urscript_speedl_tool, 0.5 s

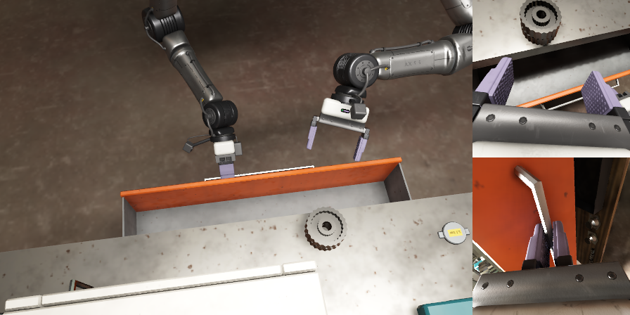R -49 1051 426, 10 57 -82, -7 82 56, 10. L 195 813 393, -23 57 -78, -96 0 29, 94. Camera 1827, -2 91 42, 100 2 0

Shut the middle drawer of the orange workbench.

speedl(in_tool([0.000, -0.117, 0.175, 0.00, 0.00, 0.00]), a=5) # right
rq_move(254) # right
speedl(in_tool([0.000, 0.000, 0.000, 0.00, 0.00, 0.00]), a=5) # left
rq_move(0) # left
